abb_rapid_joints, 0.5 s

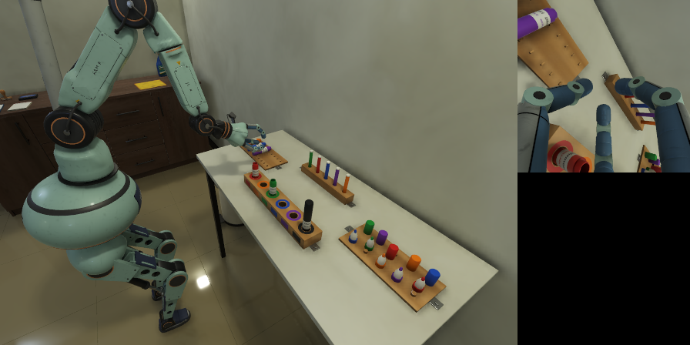R joints 17 26 132 -20 -47 68, 531 -109 144, 86 -2 -51, 24 -87 44, 29, tips 0 -23 147, 20 11 147, -20 11 147. Torso joints 252. Base. Camera 103 -866 609, 40 71 -58, 87 -50 -2
MoveAbsJ [16.8,26.3,131.8,-19.9,-47.5,67.6], vmax, fine, tool0;
g_MoveTo 29.5;
Set_thumb [0.0,-22.8,146.8];
Set_index [19.8,11.5,146.8];
Set_middle [-19.6,11.2,146.9];
Set_torso [251.7];
Set_base [0.0,0.0,0.0];

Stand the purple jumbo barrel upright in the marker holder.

MoveAbsJ [6.3,23.5,113.9,-13.8,-3.5,69.6], vmax, fine, tool0;
g_MoveTo 29.6;
Set_thumb [0.0,-23.2,146.6];
Set_index [19.6,11.3,146.5];
Set_middle [-20.2,11.3,146.5];
Set_base [0.1,-0.1,0.0];
